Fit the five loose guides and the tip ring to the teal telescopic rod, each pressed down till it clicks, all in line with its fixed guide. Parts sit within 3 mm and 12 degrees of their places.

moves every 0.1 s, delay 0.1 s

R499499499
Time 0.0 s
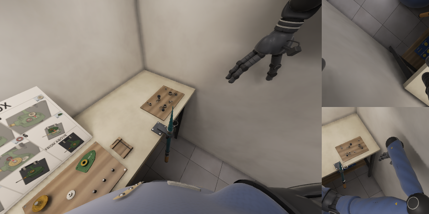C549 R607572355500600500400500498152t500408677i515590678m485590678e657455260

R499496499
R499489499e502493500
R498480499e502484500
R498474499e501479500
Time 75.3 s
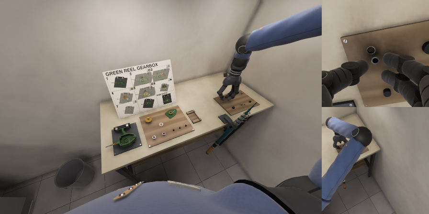C549 R621639391507599487599495513020t500478676i515521678m485521678e653490319

R499501499
hold
hold
Rt500505501i500496501m500495500
Rt500505501
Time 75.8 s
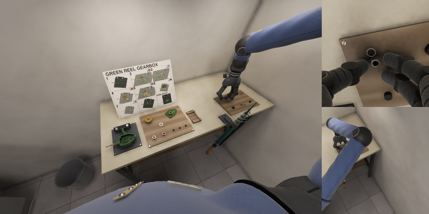C549 R621641391506599487599495513020t500478676i515521678m485521678e653491319

Rt500505500i500496500m500495500
Rt500506500i500494500m500494500
Rt500506500i500494500m500494500
Rt500501500i500495500m500494500
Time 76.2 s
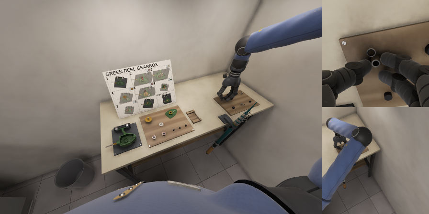C549 R621641391506599488599495513010t500484677i515516678m485515678e653491319

Rt500500499i500499500m500494500
R500499499t500505498i500497499m500499499
Rt500509497i500495498m500498498
Rt500512496i500493497m500497497
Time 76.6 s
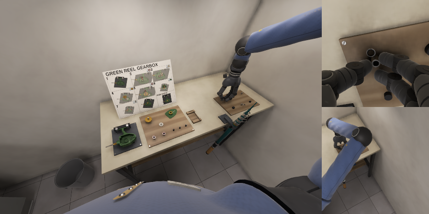C549 R621641391506599488599495513005t500484677i515514679m485509678e653491319

R499497499i500492497
R500492499t500509496
R500483498500501500500m500499500
R499469497501505499500t500508497e504491489
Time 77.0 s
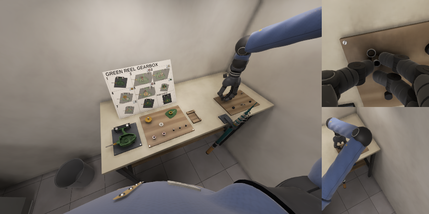C549 R621640390506599487599496513001t500487677i515514679m485506676e653490319

R498457494501510499500i500490496e506487483
R497449487500516499500e508484476
R496445479500522499500e511483470
R496445472500527499500e515486466
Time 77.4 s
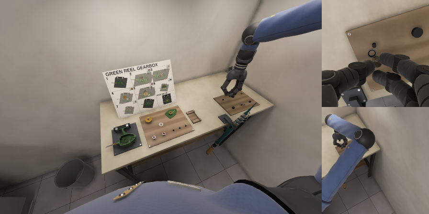C549 R621624388505599488600495499000t500488677i515515679m485506676e656484310

R495450467499530499500e517490464
R495458464499532498500e518496465
R494461462499534498500e520500464
R494466460498534498500
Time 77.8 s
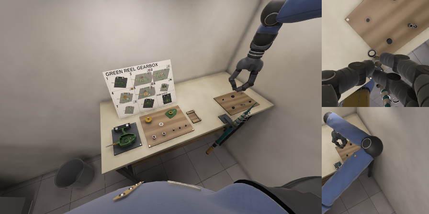C549 R619604375501599488590493457000t500488677i515515679m485506676e664479293

R494470459498534499500
R493474458498535499500
R493476457498535499500
R494479457497536498500e522518466
